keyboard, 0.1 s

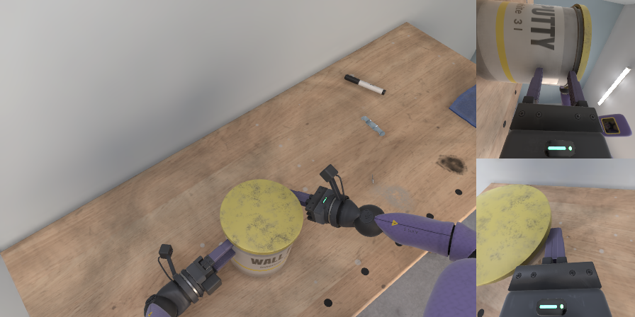R 122 811 502, -79 31 52, 55 1 84, 0. L -19 831 381, 73 -10 67, -8 -99 -7, 40. Camera 957, 0 80 60, 100 0 0

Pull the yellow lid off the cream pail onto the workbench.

R> a2 s2 L> d2 r2 w2 x1
